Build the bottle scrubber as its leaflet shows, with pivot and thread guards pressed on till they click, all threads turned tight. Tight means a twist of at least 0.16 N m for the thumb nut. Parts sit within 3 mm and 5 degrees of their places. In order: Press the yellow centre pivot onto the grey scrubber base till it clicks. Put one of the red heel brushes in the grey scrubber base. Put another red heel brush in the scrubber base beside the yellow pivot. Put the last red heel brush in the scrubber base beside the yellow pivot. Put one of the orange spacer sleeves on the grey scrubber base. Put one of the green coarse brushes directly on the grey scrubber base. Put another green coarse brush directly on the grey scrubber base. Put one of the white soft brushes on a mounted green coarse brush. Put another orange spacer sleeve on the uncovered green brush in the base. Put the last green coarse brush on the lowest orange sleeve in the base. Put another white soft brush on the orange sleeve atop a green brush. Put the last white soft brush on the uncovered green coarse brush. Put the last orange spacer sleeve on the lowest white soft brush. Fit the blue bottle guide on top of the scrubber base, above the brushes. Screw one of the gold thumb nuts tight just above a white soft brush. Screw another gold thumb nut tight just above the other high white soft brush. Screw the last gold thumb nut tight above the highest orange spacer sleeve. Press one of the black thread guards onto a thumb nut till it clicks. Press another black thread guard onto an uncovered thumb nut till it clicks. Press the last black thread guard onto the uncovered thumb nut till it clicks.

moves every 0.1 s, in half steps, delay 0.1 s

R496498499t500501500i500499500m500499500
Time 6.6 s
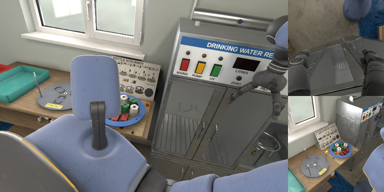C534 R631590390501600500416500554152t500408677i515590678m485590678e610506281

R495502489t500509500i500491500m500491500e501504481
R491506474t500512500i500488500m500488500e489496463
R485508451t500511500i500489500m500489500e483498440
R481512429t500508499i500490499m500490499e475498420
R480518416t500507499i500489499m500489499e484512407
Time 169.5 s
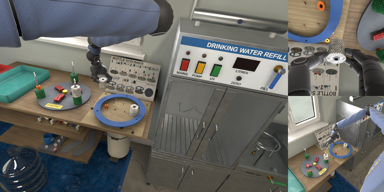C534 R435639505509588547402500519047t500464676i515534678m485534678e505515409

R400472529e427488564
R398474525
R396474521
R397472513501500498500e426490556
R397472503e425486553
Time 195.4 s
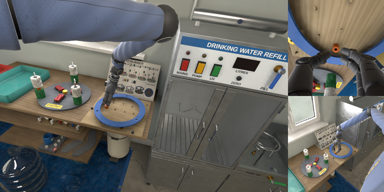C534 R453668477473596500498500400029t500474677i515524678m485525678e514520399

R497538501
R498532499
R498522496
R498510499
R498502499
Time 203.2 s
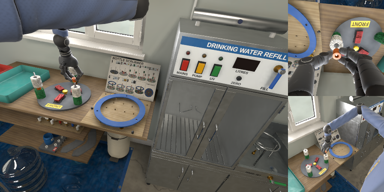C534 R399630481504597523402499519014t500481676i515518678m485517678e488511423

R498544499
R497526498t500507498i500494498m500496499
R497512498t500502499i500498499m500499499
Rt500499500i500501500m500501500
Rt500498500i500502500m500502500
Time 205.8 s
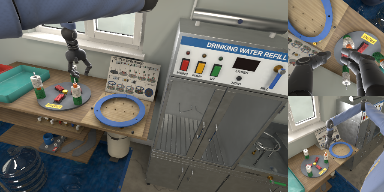C534 R414618482506597522407514467029t500474677i515525678m485525678e498499415

R543500508502466489500
R542498509504464491500
R545500509504466491500
R543502508504466491500
R540504508504466491500
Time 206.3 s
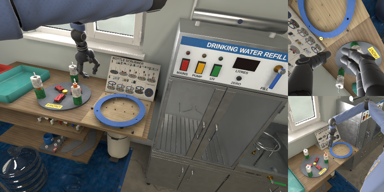C534 R427618485508596526424523439029t500473677i515525678m485525678e506498407

R539506507506466492500e527496470
R534508506507466493500e530498467
R533510505507464493500
R534514504507464493500
R529516503509466494500
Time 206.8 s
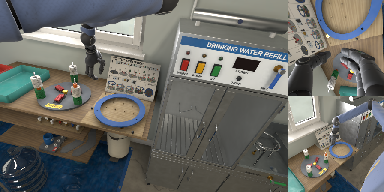C534 R438620487505594533451532419029t500473677i515525678m485525678e514499398

R527520504509466494500
R525522502509466494500
R522522503511466495500
R519526501511464498500e532516456
R517530500511464498500
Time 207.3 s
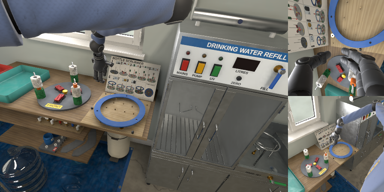C534 R445626489498591542482541410029t500473677i515525678m485525678e522503388

R514530500511466498500
R513534499511466498500
R510536500512464501500
R510540500512464501500
R506542499512466501500
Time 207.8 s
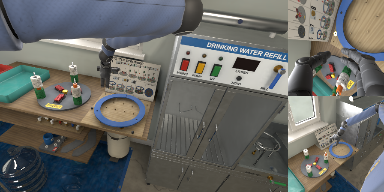C534 R449636490485587547514549414029t500473677i515525678m485525678e528510379

R502544497511466502500
R502546497511464502500e511540476
R501548498512464503500
R502550497511466505500
R499548497511466505500
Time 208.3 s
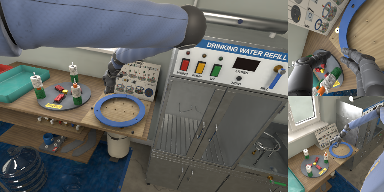C534 R450648490469582548540557428029t500473677i515525678m485525678e530518375

R499548497511464505500
R499548497510464507500
R498546499510468507500
R499542497508470506500
R501530498505478503500
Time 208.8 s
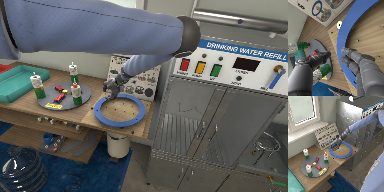C534 R450661490451576542558565450029t500473677i515525678m485525678e527525379

R498518499503486502500
R497508498
hold
hold
hold
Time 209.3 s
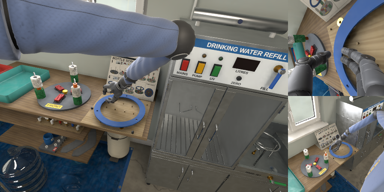C534 R451665490446575538561566457029t500473677i515525678m485525678e526527380

R498502499
R497506501
R497510501
R498512499
R500510500
R500508500
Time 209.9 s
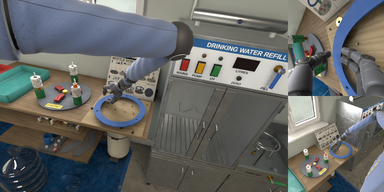C534 R451667490446575538561566457029t500473677i515525678m485525678e525528381

R498510499
R498510499
R498510499
R497512498
R497512498
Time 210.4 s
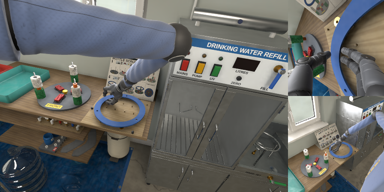C534 R451670491446575538561566457029t500473677i515525678m485525678e524530382

R498510499
R498510499
R498510499
R498510499
R498510499
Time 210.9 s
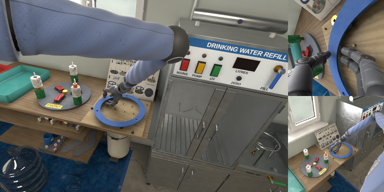C534 R451673491446575538561566457029t500473677i515525678m485525678e523532383

R498508499
R498500499
hold
hold
R498498496i500501500
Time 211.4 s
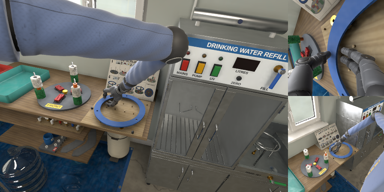C534 R451674491446575538561566457028t500473677i515524678m485524678e523532384

hold
hold
R493500503
R486500507
R483500508
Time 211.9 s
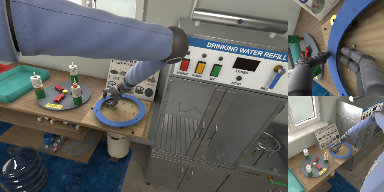C534 R450674492446575538561566457029t500473677i515525678m485525678e523532384

R486500507
R491500503
hold
Rt500505500i500496500m500495500
Ri500495500
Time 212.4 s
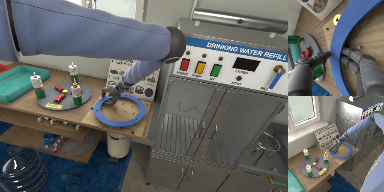C534 R447674493446575538561566457029t500473677i515525678m485525678e522532385

Rt500505500i500495500m500495500
Rt500505500i500495500m500499500
Rt500505500i500500499
Rt500501500i500499500m500498500
Rt500507497i500493497m500492497
Rt500513494i500486496m500486495
Rt500519491i500482493m500482493
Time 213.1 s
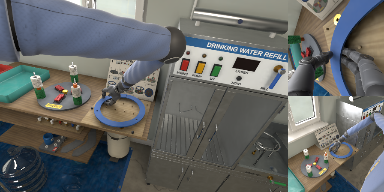C534 R447674493446575538561566457016t500482676i515520678m485520678e522533385

R498498499500500500500i500484494m500484494
Rt500516493i500484494m500484494
Rt500515494
hold
hold
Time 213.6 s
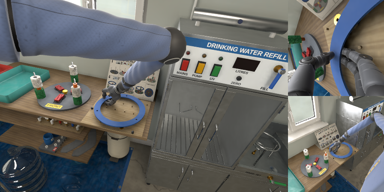C534 R447674493445574539560567457011t500485675i515518678m485518678e522533385

hold
hold
R499498497
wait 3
R499476497
R499448497
R498420499
R498400499
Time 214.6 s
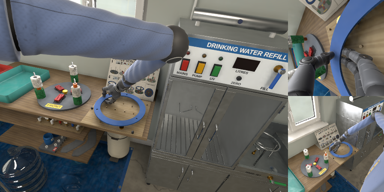C534 R448666493445574539560567457011t500485674i515519678m485519678e525528381

R498392499e521444476
R498392499t500513495i500483493m500483493e518442476
R492392502
R482394505
R463404511
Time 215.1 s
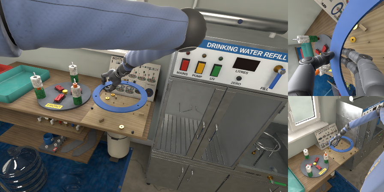C534 R446637493445574540560568457011t500484675i515518678m485518678e531515373

R441416516
R421436521498496499500e480472540
R408460522e469476556
R401478525
R397490527498498496500
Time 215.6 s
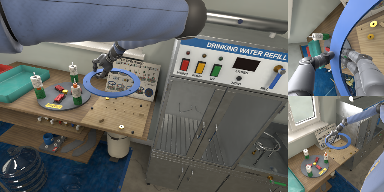C534 R427620499444573539560568458011t500484675i515518678m485518678e526509383

R397498524498496496500
R396498526
R397498524e447500571
R397498524499498497500e442498572
R396496526
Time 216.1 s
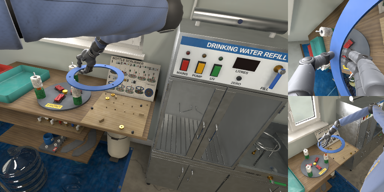C534 R399620506444574537562567459011t500484675i515518678m485518678e511510402

R398498525e437500568
R398500523498498499500
R398498525
R397498524499498497500e425500565
R396498526e420498562
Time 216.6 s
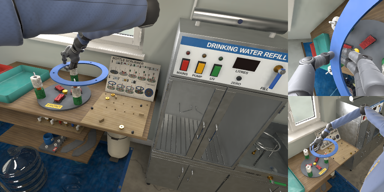C534 R370619514442573536562568461011t500484675i515518678m485518678e493512420

R397498524499498497500
R399500524
R402502523e418504550
R411502522499498497500e422502544
R434506516e440506532
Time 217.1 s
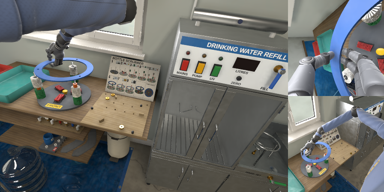C534 R342620522442573535563568462011t500484675i515518678m485518678e471515434

R461508507e459504521
R483504500e483502508
Re493498503
hold
hold
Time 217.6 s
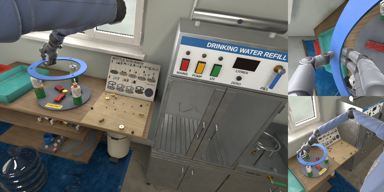C534 R335621524441573535563568462011t500484675i515518678m485518678e467516436

R498502499
R500506500
R503508499
R503510499
R500510500499500497500t500512496i500483493m500483493
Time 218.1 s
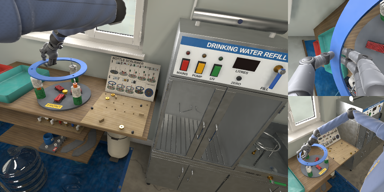C534 R335623525442573535563568462011t500484675i515518678m485518678e467517436

R500510500
R501510498
R499510497
R498510496
R498510496
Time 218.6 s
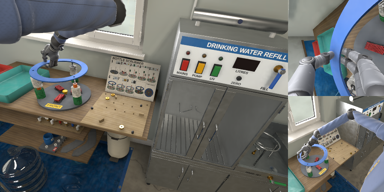C534 R336626525441573535563568462011t500484675i515517678m485517678e466519436

R499510497e493502503
R498510499e494502501
R498510499e494502501
R498510496e493500503
R498512496e493500503
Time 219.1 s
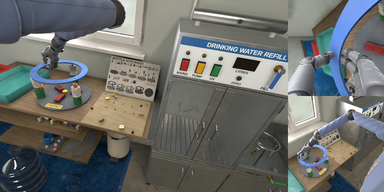C534 R336629525441573535563568463011t500484675i515517678m485517678e466521436

R498510499e494502501
R498508499e494500501
R497510498e494500501
R498510496e493502503
R499508497e493500503
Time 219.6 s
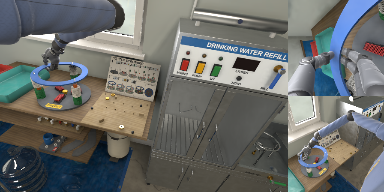C534 R336632525441573535563568462011t500484675i515517678m485517678e465524436

R498510499e494500501
R497510498e489500505
R498510496e493500503
R498508496e493500503
Re493498503
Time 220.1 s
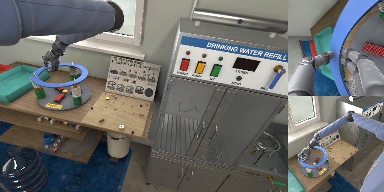C534 R336635525442573535563568462011t500484675i515517678m485517678e465525436

R498502499e497496501
Re497496501
Re493494503
Re492492504
hold
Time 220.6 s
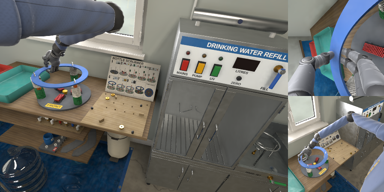C534 R336636525441573535563568462011t500484675i515517678m485517678e464525436

hold
hold
hold
Rt500512496
R497500498500500500500t500506498i500492497m500492497
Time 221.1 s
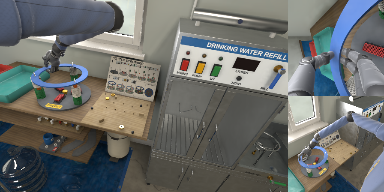C534 R336636525442573535563568462011t500484675i515517678m485517678e465525436

Rt500499500i500501500m500501500
Rt500498500i500502500m500502500
R497500498499500497500t500497500i500503500m500503500
Rt500496500i500503499m500503499
Rt500490501i500508500m500508500
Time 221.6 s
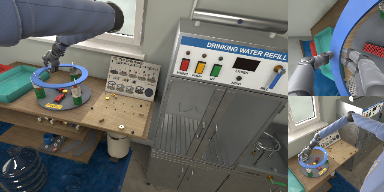C534 R336636525441573535563568463017t500481675i515521678m485521678e465525436

R499502497t500485501i500511500m500511500
Rt500488501i500508500m500508500
Rt500494501
Rt500499500i500501500
R508500491499500497500
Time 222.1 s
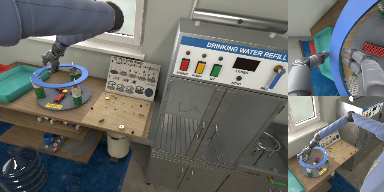C534 R336636525442573535563568462040t500467677i515530678m485530678e465525436

R527498482497500493500e512480496
R540478474491500484500e510452500
R545448473487500477500
R546428475485498475500t500501500i500499500m500499500
R544422484486496478500t500506499i500495499m500495499e493406503
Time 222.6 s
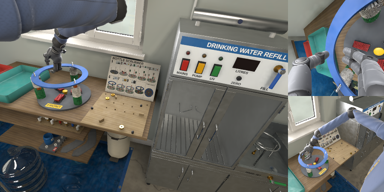C534 R347626519453583529572556458040t500468676i515530678m485530678e468511435

R558440486487492479500t500502500i500498500m500498500e499418497
R581470487490486483500t500507499i500494499m500494499e515442488
R598490487491484484500t500501500i500499500m500499500e526462484
R602496485491484484500t500499501i500501501m500501501e527464482
R602498485491484484500
